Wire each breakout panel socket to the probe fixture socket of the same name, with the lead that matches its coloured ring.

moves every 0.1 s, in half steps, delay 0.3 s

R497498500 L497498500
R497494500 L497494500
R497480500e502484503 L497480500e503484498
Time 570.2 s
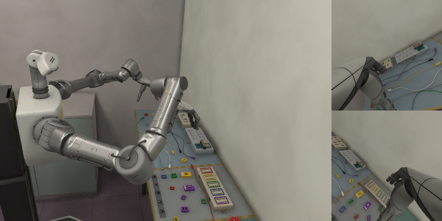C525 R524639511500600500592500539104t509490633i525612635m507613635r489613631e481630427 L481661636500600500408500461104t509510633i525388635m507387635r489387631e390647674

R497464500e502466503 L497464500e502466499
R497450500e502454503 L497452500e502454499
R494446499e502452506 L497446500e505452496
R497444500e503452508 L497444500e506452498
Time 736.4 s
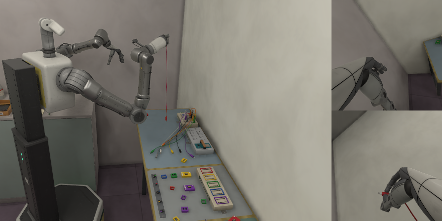C525 R502576670532507594577440478000t518540622i520561624m507549567r489547559e465674609 L412640758500600500428500430104t509510633i525388635m507387635r489387631e314626760

Rt503510496r500500501
hold
hold
hold
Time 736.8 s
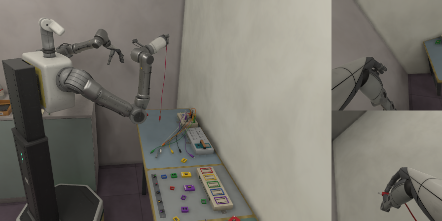C525 R502576670532507594577440478000t518540622i520561624m507549567r489547559e465674609 L412640758500600500428500430104t509510633i525388635m507387635r489387631e314626760

Rt503510496
Rt503510496
Rt503510496
Rt504510496
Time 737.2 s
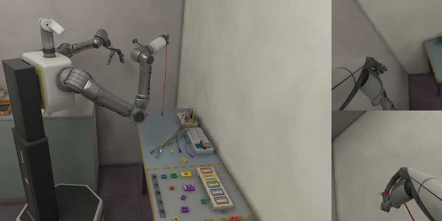C525 R502576670532507594577440478000t518540622i520561624m507549567r489547560e465674609 L412640758500600500428500430104t509510633i525388635m507387635r489387631e314626760

Rt504510496
Rt504510496
Rt504510496
Rt504510496
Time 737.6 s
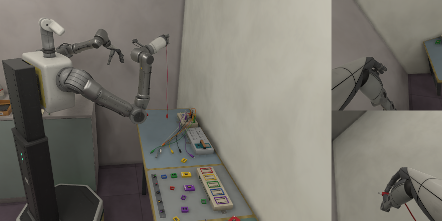C525 R502576670532507594577440478000t518540622i520561624m507549567r489547560e465674609 L412640758500600500428500430104t509510633i525388635m507387635r489387631e314626760

Rt504510496
Rt504510496
Rt504510496
Rt504510496
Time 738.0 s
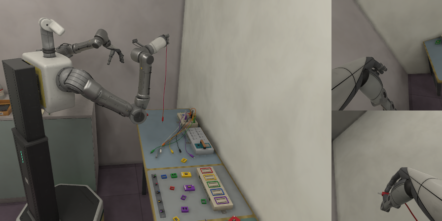C525 R502576670532507594577440478000t518540622i520561624m507549567r489547560e465674609 L412640758500600500428500430104t509510633i525388635m507387635r489387631e314626760

Rt504510496
Rt504510496
Rt504510496
Rt504510496
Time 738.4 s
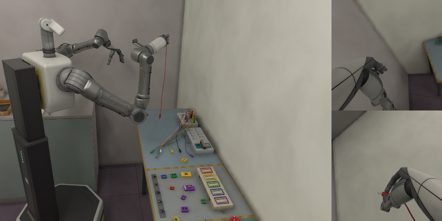C525 R502576670532507594577440478000t518540622i520561624m507549567r489547560e465674609 L412640758500600500428500430104t509510633i525388635m507387635r489387631e314626760

Rt504510496
Rt504510496
Rt504510496
Rt504510496
